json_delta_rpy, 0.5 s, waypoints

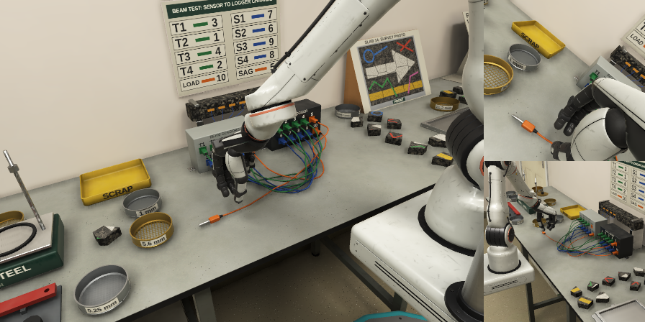R 435 335 69, 0 3 -100, 99 12 0, 19, tips 22 46 177, 34 86 178, 9 87 178, -14 57 94, -30 56 85. Base. Camera -204 583 539, 80 -35 -49, -44 -89 -9

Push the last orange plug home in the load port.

{"arm": {"position": {"x": 1.7, "y": 56.6, "z": -33.2}, "rotation": {"roll": 0.1, "pitch": -0.1, "yaw": -2.7}, "thumb": {"thumb_x": 0.0, "thumb_y": -0.1, "thumb_z": -0.1}, "index": {"index_x": 0.0, "index_y": -0.1, "index_z": 0.0}, "middle": {"middle_x": 0.0, "middle_y": -0.1, "middle_z": 0.0}, "ring": {"ring_x": 0.0, "ring_y": 0.1, "ring_z": -0.3}, "little": {"little_x": 0.3, "little_y": 0.0, "little_z": 0.1}}, "base": {"forward": 0.1, "left": 0.0, "turn_left": 0.0}}
